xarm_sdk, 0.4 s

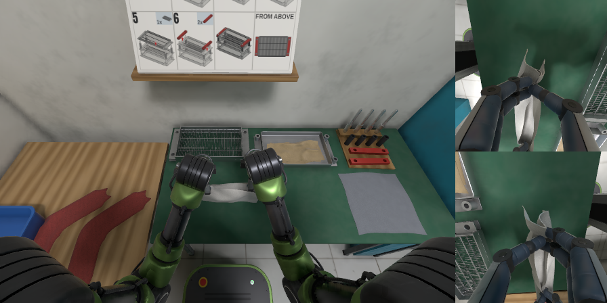R 428 -81 927, 0 -1 -100, -100 0 0, 0, tips 0 13 137, 12 22 145, -12 17 144. L 411 81 922, -1 -1 -100, 100 0 -1, 0, tips 0 5 141, 12 -7 144, -12 -6 145. Base. Head 0 55. Camera 105 8 1573, 57 0 -82, 0 -100 1
right.set_servo_cartesian([428.2, -81.3, 926.9, 179.8, -0.4, -90.0])
right.set_gripper_position(0)
right.move_thumb(0.0, 13.2, 137.2)
right.move_index(11.5, 21.9, 145.3)
right.move_middle(-11.5, 17.1, 143.7)
left.set_servo_cartesian([411.2, 81.5, 921.7, -179.5, 0.4, 89.9])
left.set_gripper_position(0)
left.move_thumb(0.0, 4.9, 141.3)
left.move_index(11.5, -6.6, 144.1)
left.move_middle(-11.5, -6.0, 145.0)
base.move(0.0, 0.0, 0.0)
head.move(0.0, 54.9)

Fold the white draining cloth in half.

right.set_servo_cartesian([428.2, -86.0, 926.5, 179.8, -0.1, -90.0])
right.move_thumb(0.0, 19.6, 133.2)
right.move_index(11.5, 9.3, 141.2)
right.move_middle(-11.5, 11.2, 141.4)
left.set_servo_cartesian([411.3, 76.9, 922.2, -179.5, 0.1, 89.9])
left.move_thumb(0.0, -9.1, 134.3)
left.move_index(11.5, 4.2, 139.6)
left.move_middle(-11.5, 8.0, 138.0)
base.move(0.0, -90.2, 0.0)
